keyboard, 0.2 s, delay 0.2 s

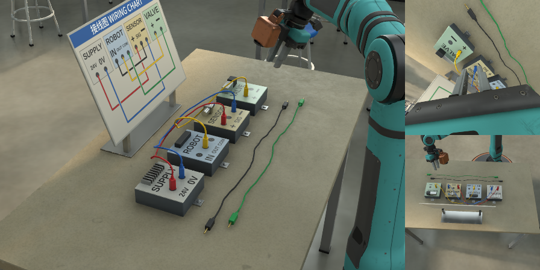R 213 643 1396, -36 93 2, 58 24 -78, 22. Camera 835, 0 54 84, 100 -1 0

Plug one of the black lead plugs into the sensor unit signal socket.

> d10 f12 w8 i4 q4 l6
